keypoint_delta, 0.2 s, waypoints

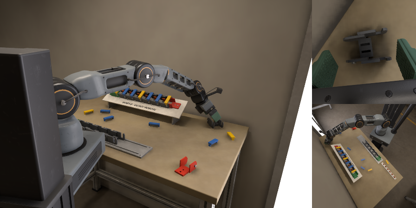R 308 426 1096, 63 76 16, 25 0 -97, 94. Base. Camera 489, 1 33 95, 100 -3 0

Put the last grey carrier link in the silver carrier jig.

R501513499 B500500500
